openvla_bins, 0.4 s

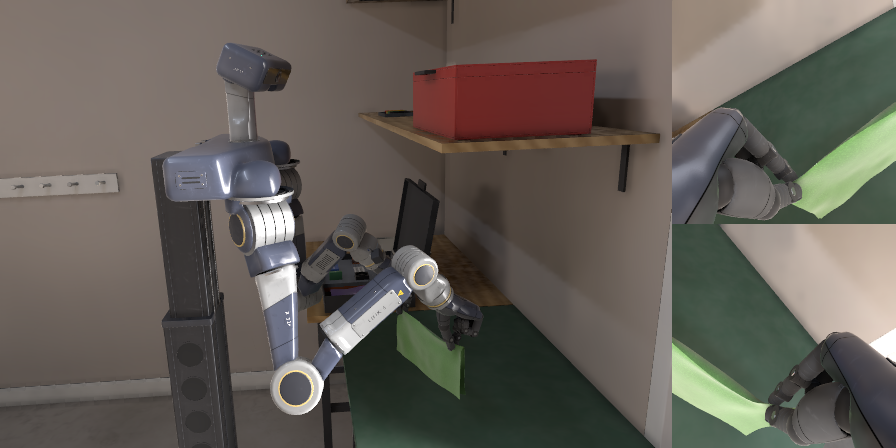R 251 250 1093, 6 95 32, 88 -20 43, 0, tips 17 38 125, 20 51 126, 6 45 62, -10 43 56, -22 41 51. L 165 206 1278, 10 97 21, -95 15 -25, 0, tips 15 -37 126, 17 -51 125, 6 -45 63, -10 -43 56, -22 -42 51. Base. Camera 721, -4 -97 -25

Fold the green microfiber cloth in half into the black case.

128 128 127 128 128 128 1 128 128 128 128 128 128 128 128 128 128 128 128 128 128 128 128 128 127 128 128 128 0 128 128 128 128 128 128 128 128 128 128 128 128 128 128 128 130 139 142
